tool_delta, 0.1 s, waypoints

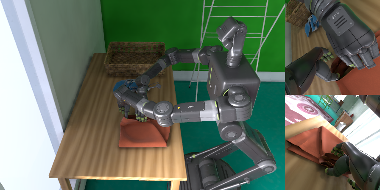R 11 1038 1094, -1 98 -17, -2 -17 -98, 60, tips 15 9 125, 21 84 126, 4 84 125, -13 85 122, -27 87 109. L -97 1029 1093, 0 96 -27, -1 -27 -96, 60, tips 15 -10 124, 21 -84 125, 4 -84 125, -13 -85 122, -28 -87 109. Base. Camera 1080, 0 62 78, 100 0 0

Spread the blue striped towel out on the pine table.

R500485497504500500499t500500500i500500500m500500500r500500500l500499500 L500489497504500500501t500500500i500500500m500500500r500500500l500500500 B500500500
